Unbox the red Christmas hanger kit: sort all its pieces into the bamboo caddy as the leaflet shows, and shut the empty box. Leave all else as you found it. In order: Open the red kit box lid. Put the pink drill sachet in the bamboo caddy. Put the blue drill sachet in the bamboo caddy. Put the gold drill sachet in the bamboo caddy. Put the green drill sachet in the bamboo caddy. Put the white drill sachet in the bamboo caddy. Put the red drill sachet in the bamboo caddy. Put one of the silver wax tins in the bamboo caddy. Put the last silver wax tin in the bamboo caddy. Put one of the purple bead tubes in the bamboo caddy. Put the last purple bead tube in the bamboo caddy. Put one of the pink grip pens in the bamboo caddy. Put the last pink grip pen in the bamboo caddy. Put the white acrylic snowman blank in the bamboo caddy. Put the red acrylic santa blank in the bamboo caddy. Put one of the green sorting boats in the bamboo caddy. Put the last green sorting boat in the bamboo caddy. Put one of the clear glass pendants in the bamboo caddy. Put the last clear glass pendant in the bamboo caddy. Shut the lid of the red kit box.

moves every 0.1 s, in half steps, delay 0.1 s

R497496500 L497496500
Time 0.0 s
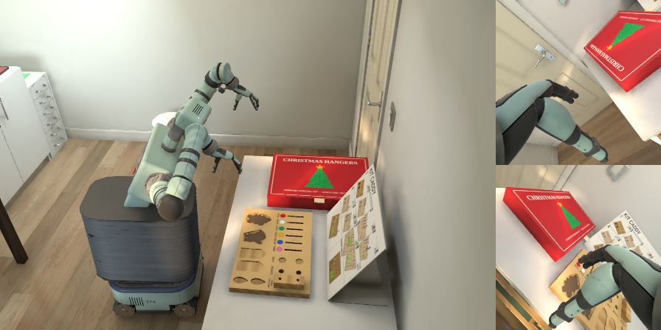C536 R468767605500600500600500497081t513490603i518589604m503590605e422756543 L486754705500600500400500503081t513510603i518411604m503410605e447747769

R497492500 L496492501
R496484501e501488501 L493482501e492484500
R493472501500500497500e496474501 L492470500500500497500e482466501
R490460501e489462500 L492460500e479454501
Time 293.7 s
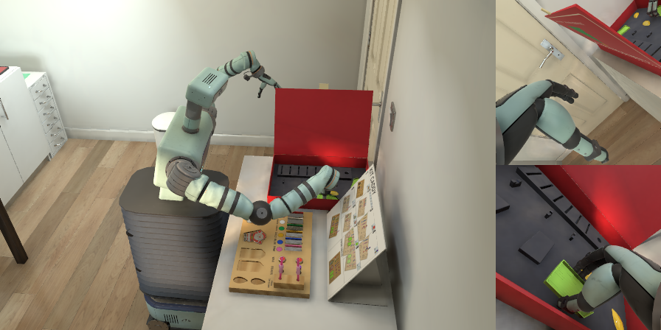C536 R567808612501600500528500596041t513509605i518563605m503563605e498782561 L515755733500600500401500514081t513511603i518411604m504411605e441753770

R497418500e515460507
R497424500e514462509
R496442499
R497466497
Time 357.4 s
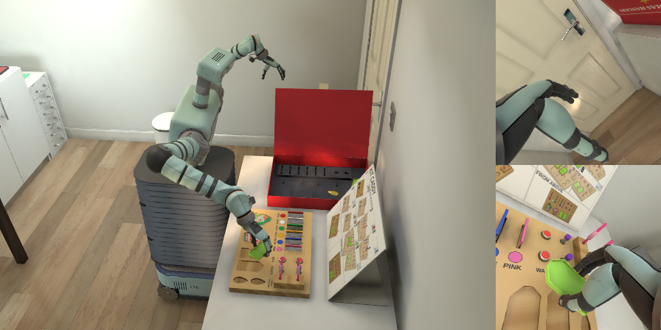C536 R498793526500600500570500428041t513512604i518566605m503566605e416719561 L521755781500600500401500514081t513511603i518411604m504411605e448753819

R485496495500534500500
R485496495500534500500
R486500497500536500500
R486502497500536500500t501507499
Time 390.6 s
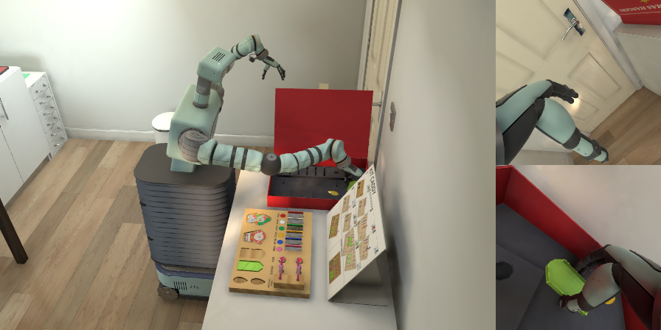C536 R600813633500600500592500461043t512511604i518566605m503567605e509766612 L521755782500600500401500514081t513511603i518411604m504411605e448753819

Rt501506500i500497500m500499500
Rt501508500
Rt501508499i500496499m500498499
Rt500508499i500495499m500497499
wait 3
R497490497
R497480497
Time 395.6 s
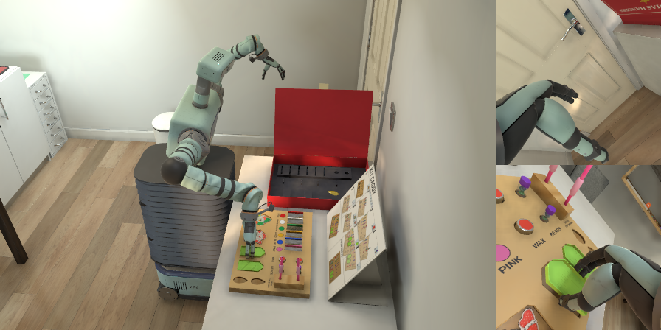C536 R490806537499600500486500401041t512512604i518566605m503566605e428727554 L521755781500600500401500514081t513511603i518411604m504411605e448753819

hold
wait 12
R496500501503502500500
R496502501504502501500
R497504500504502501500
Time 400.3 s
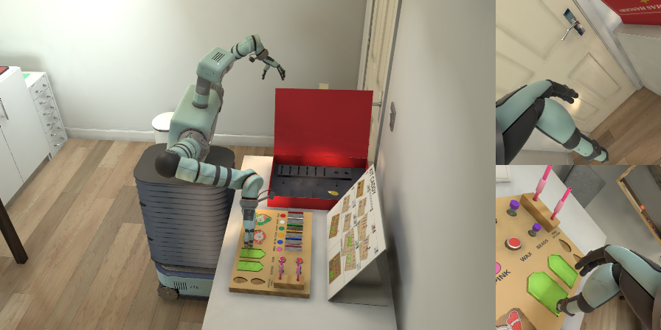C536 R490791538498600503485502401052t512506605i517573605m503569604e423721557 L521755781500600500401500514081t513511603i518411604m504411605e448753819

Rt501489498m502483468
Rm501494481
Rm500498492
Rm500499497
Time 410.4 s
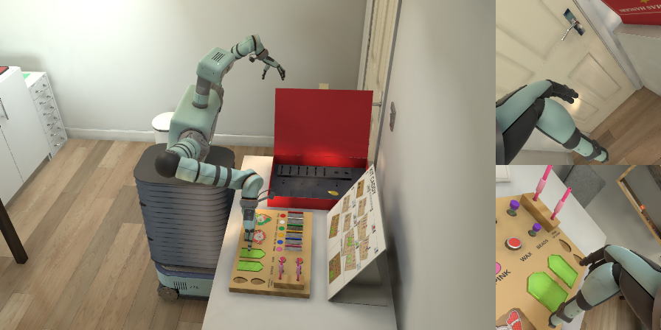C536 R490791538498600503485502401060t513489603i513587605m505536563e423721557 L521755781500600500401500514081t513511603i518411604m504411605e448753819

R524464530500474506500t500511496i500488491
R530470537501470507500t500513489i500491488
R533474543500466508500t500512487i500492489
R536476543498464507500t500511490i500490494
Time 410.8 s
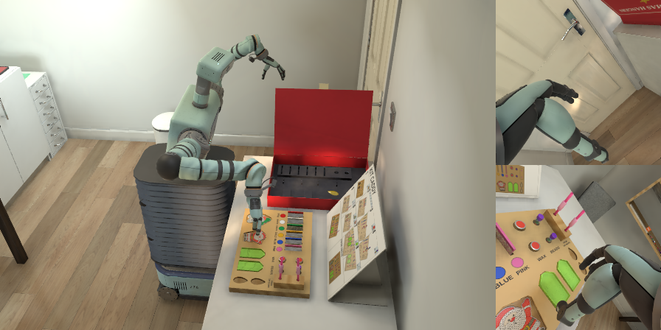C536 R496784545493600501506502400036t513505598i513571596m505536563e424723556 L521755782500600500401500514081t513511603i518411604m504411605e448753819

R536478540498466507500t500506498i500501500
R536480540498466507500t499502500i500498499m500500499
R537482542498466507500t500502499i500497499m500501500
R542482543497466506500t500504498i500498498m500500501
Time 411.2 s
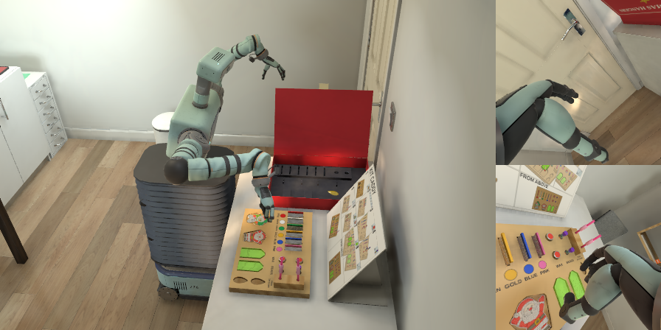C536 R504780554487599497533501406026t513513592i513566592m505537562e430726554 L521755782500600500401500514081t513511603i518411604m504411605e448753819

R545484543497466506500t500502499i500499500m500500501
R545486540496466507500t500502499i500497499m500500499
R549486539496466507500t500502499i500496499m500500497
R552488539496466504500
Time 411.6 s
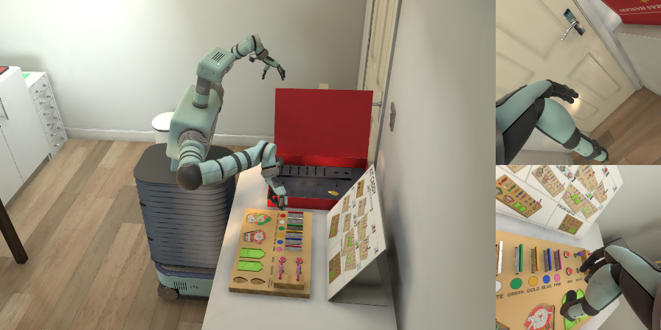C536 R513777562484598491554501416022t513516591i513564591m505537563e440732552 L521755782500600500401500514081t513511603i518411604m504411605e448753819

R553488540496464504500t501499501i500501501m500500501
R555488539494466506500t501500500i500498500m500500501
R560490539494466503500i500501501m500500502
R563490539494466503500
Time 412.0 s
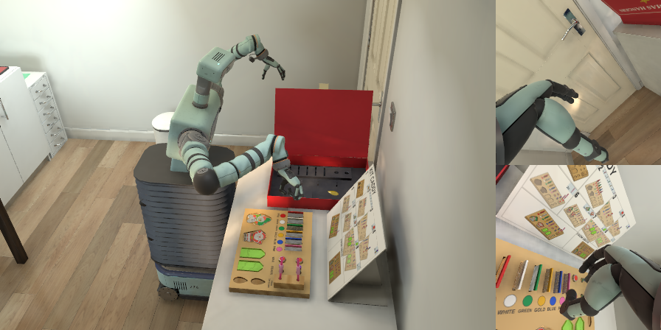C536 R528775572483597481576501435020t514517590i514561591m505537562e453738553 L521755782500600500401500514081t513511603i518411604m504411605e448753819

R566490539494466503500
R567492538493464501500
R570494538493464501500
R572494537493466501500t500499501e560524531
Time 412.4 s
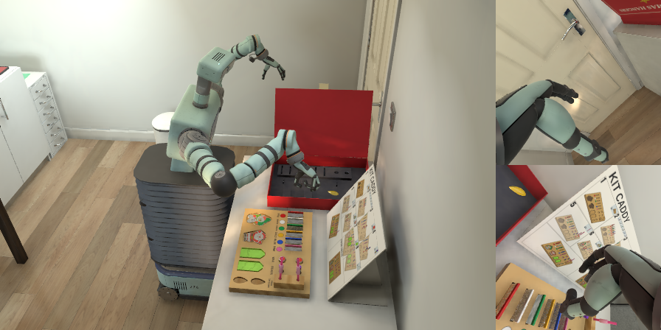C536 R543773580486595472591501458020t514517590i514562592m505537563e468745557 L521755782500600500401500514081t513511603i518411604m504411605e448753819

R576494535493466501500
R579496535492464500500
R581498535493464498500
R583498534493466498500
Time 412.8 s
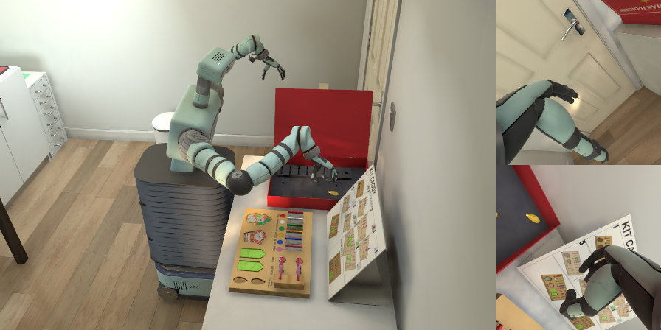C536 R561773588493593464599501484021t514516591i514562592m505537563e481750565 L521755782500600500401500514081t513511603i518411604m504411605e448753819

R584500533492466497500
R586502534492464497500
R589504534493464496500
R589510531493466496500
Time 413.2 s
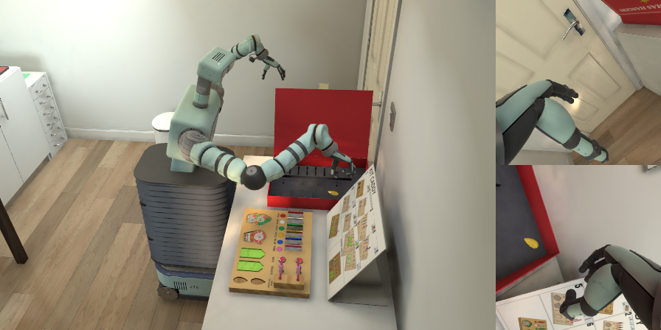C536 R581773596503591458599502510021t514516591i514562592m505537563e493754576 L521755782500600500401500514081t513511603i518411604m504411605e448753819

R582526527493468496500
R569548522494472494500
R541572513496484496500
R516584502497494497500
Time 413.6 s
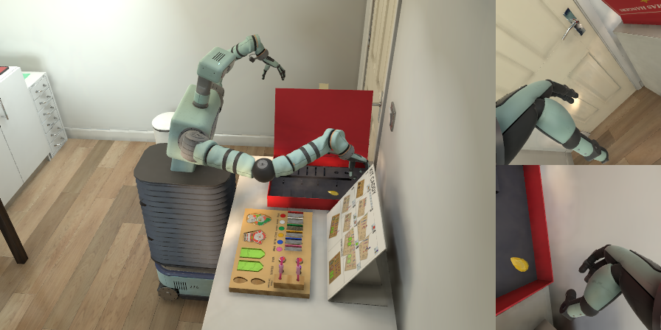C536 R598779602513589456595501531021t514516591i514562592m505537563e502756590 L521755782500600500401500514081t513511603i518411604m504411605e448753819

R501572496500498497500
R496552496
R494526497
R497506500
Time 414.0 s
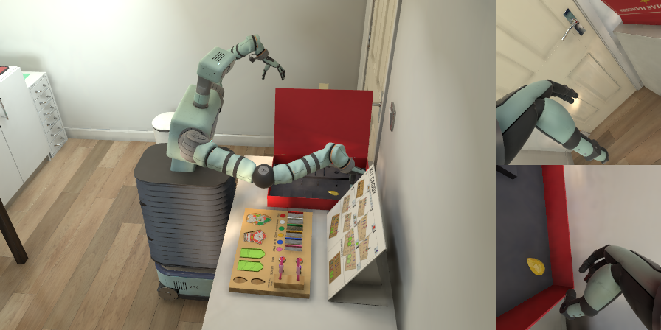C536 R600795602515588455594501533021t514516591i514562592m505537563e502764591 L521755782500600500401500514081t513511603i518411604m504411605e447753819

hold
hold
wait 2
R496496496
R493496496
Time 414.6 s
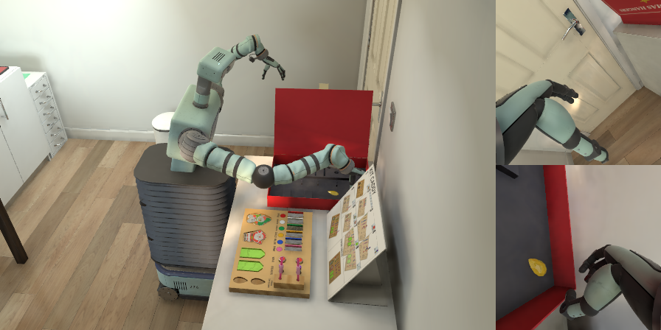C536 R600797602515588456594500533021t514516591i514562592m505537563e502764591 L521755782500600500401500514081t513511603i518411604m504411605e447753819

R494496497
hold
hold
hold
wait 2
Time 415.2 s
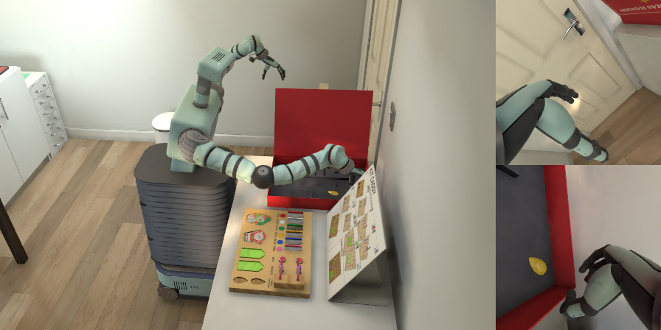C536 R600796602515588456594500533021t514516591i514562592m505537563e502764591 L521755782500600500401500514081t513511603i518411604m504411605e447753819

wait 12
R497520497
R496542496
R497548497
R497546497
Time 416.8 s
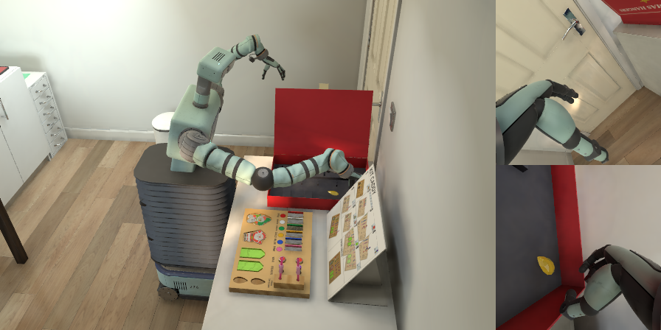C536 R600803602515588455594500533021t514516591i514562592m505537563e501767591 L521755782500600500401500514081t513511603i518411604m504411605e447753819

R496546499
R496542499
R497528500
R497516500
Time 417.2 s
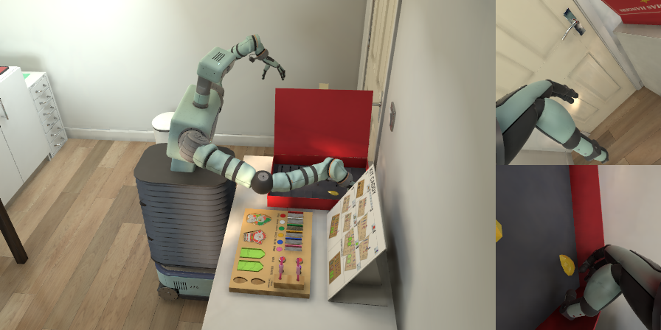C536 R600812601515588456594500533021t514516591i514562592m505537563e501772592 L521755782500600500401500514081t513511603i518411604m504411605e447753819

R489508505e499502496
R481504510e495502489
R480502511
R480500511
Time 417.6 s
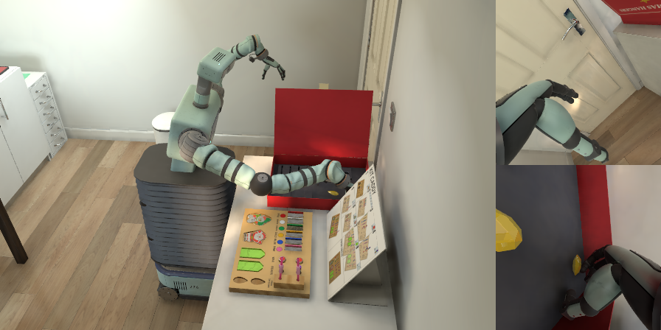C536 R598815603516588455594500533021t514516591i514562592m505537563e500773591 L521755782500600500401500514081t513511603i518411604m504411605e448753819

R480496511
R481496510
R487492507
R494486503
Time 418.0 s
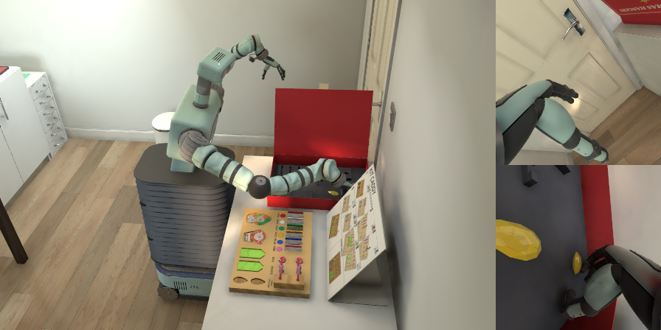C536 R594815606516588455594500533021t514516591i514562592m505537563e498774588 L521755782500600500401500514081t513511603i518411604m504411605e448753819

R497480500
R499478499501498501500
R500482506510494504500
R501488513520490509500
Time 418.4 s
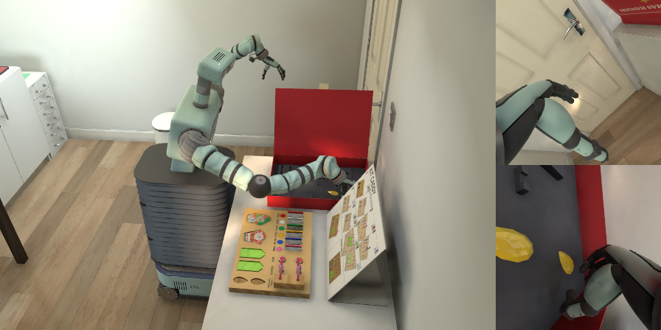C536 R594812606515589457594501534021t514516591i514562592m505537563e498773587 L521755782500600500401500514081t513511603i518411604m504411605e448753819

R501492516525488512500
R501492516528488512500
R501490516527488510500
R501492513522488509500
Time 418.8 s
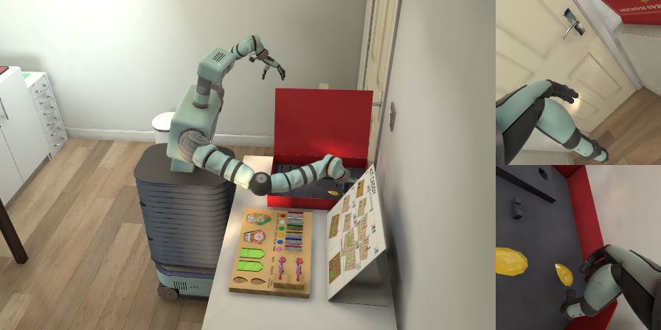C536 R595811611510597476590501543021t514516591i514562592m505537563e499771589 L521755782500600500401500514081t513511603i518411604m504411605e448753819

R498494507513494504500
R497496503
hold
hold
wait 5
